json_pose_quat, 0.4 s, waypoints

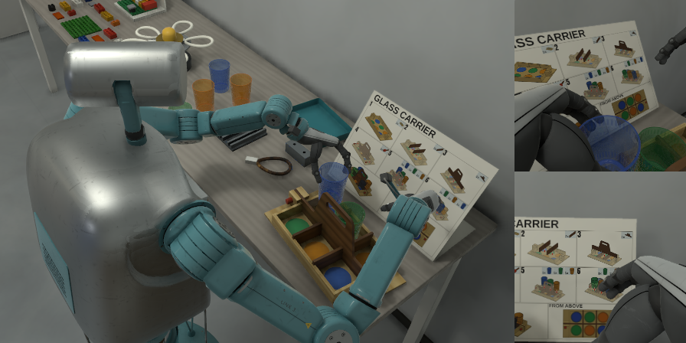R 599 -304 201, 21 60 -77, 94 -34 0, 90, tips 15 -5 125, 21 100 125, 4 99 125. L 558 -101 167, -14 -60 -79, -97 24 0, 70, tips 15 -6 125, 21 -92 126, 4 -91 125. Base. Camera -177 -717 1086, 44 56 -70, 79 -61 1
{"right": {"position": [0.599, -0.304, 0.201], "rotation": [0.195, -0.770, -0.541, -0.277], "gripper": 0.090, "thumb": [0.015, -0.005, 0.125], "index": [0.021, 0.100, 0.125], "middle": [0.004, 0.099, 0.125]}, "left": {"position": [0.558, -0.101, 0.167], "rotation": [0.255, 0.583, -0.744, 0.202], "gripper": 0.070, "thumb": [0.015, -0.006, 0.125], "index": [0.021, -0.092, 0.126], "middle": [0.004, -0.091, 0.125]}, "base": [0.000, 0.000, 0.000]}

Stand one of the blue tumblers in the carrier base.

{"right": {"position": [0.600, -0.304, 0.201], "gripper": 0.089}, "left": {"position": [0.553, -0.100, 0.156], "rotation": [0.255, 0.584, -0.744, 0.202], "gripper": 0.055, "thumb": [0.016, -0.017, 0.124], "index": [0.021, -0.087, 0.127], "middle": [0.004, -0.086, 0.125]}}
